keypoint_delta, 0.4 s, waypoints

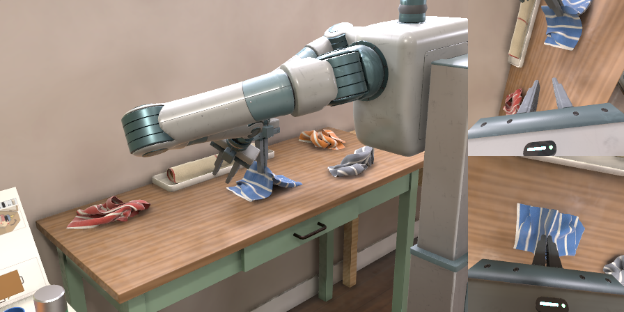R 66 689 1744, 1 100 0, 77 0 64, 3. L -59 618 1532, -29 78 55, 81 50 -29, 34. Base. Camera 1622, -1 34 94, 100 4 0

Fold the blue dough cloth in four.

R500470501496501496503501501 L500500500500500500500500500 B500500500
